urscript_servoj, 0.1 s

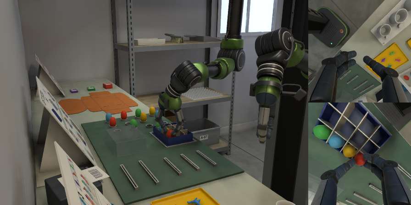R joints -27 -3 98 -38 -82 -106, 451 -110 865, 0 0 -100, -70 71 0, 16, tips 0 -17 146, 12 16 146, -12 16 147. L joints 6 -19 131 -21 -78 -148, 379 290 981, 0 -1 -100, 77 64 0, 16, tips 0 17 146, 12 -16 146, -12 -16 146. Torso joints 736. Base. Camera 905 803 1266, -38 -88 -27, -92 40 -2
servoj([-0.4687, -0.0608, 1.7026, -0.6700, -1.4324, -1.8556]) # right
rq_move(222) # right
set_thumb([0.000, -0.017, 0.146]) # right
set_index([0.012, 0.016, 0.146]) # right
set_middle([-0.012, 0.016, 0.147]) # right
servoj([0.1019, -0.3341, 2.2888, -0.3721, -1.3619, -2.5811]) # left
rq_move(223) # left
set_thumb([0.000, 0.017, 0.146]) # left
set_index([0.012, -0.016, 0.146]) # left
set_middle([-0.012, -0.016, 0.146]) # left
set_torso([0.736])
set_base([0.000, 0.000, 0.0000])

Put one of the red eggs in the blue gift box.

servoj([-0.4700, -0.0597, 1.7029, -0.6694, -1.4345, -1.8556]) # right
rq_move(251) # right
set_thumb([0.000, -0.017, 0.145]) # right
set_middle([-0.012, 0.015, 0.146]) # right
rq_move(224) # left
set_base([0.000, 0.000, 0.0001])
